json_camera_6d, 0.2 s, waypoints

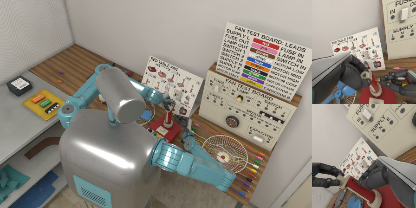R 119 74 1512, -75 -49 44, 65 -46 60, 0, tips 15 39 125, 17 50 125, 6 44 70. L 74 19 1482, 31 70 65, -13 71 -70, 19, tips 15 -30 124, 21 -62 125, 4 -65 124. Base. Camera 1281, 2 -70 -71
{"right": {"position": [0.119, 0.074, 1.512], "rotation": [0.091, -0.739, -0.667, 0.650, -0.464, 0.603], "gripper": 0.000, "thumb": [0.015, 0.039, 0.125], "index": [0.017, 0.050, 0.125], "middle": [0.006, 0.044, 0.070]}, "left": {"position": [0.074, 0.019, 1.482], "rotation": [0.941, -0.137, -0.311, -0.128, 0.705, -0.697], "gripper": 0.019, "thumb": [0.015, -0.030, 0.124], "index": [0.021, -0.062, 0.125], "middle": [0.004, -0.065, 0.124]}, "base": [0.000, 0.000, 0.000]}

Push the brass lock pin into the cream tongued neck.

{"right": {"position": [0.113, 0.070, 1.514], "rotation": [0.091, -0.739, -0.667, 0.649, -0.465, 0.602], "gripper": 0.000, "thumb": [0.015, 0.045, 0.123], "index": [0.017, 0.047, 0.125], "middle": [0.006, 0.044, 0.072]}, "left": {"position": [0.073, 0.019, 1.482], "rotation": [0.940, -0.137, -0.311, -0.128, 0.705, -0.698], "gripper": 0.004, "thumb": [0.017, -0.051, 0.116], "index": [0.020, -0.046, 0.119], "middle": [0.004, -0.057, 0.122]}, "base": [0.000, 0.000, 0.000]}
